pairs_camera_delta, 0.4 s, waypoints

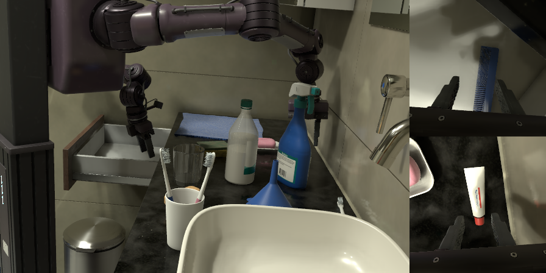R 298 14 1354, 2 96 28, 98 4 -18, 42. L -201 51 1611, 19 89 41, 52 27 -81, 58. Base. Camera 604, 7 -95 -29

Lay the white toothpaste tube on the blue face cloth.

R: position x=+0 y=+1 z=+0 | L: position x=+5 y=+8 z=-20 rotation rx=+1.5 ry=+2.7 rz=-0.2 | base forward=+0 left=+0 turn_left=+0.0
